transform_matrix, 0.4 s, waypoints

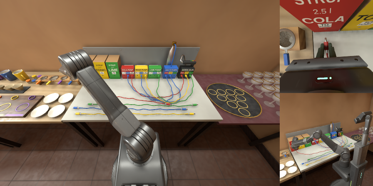R 636 492 62, 43 2 -90, 5 -100 0, 14. Base. Head 0 46. Camera -87 3 600, 70 0 -72, 0 -100 0
matrix: 0.903 0.045 0.427 0.636 0.042 -0.999 0.017 0.492 0.427 0.002 -0.904 0.062; gripper: 0.014
base: 0.000 0.000 0.000
head: -0.003 0.799

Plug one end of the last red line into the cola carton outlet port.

matrix: 0.901 0.005 0.433 0.651 0.006 -1.000 -0.001 0.492 0.433 0.004 -0.901 0.051; gripper: 0.000
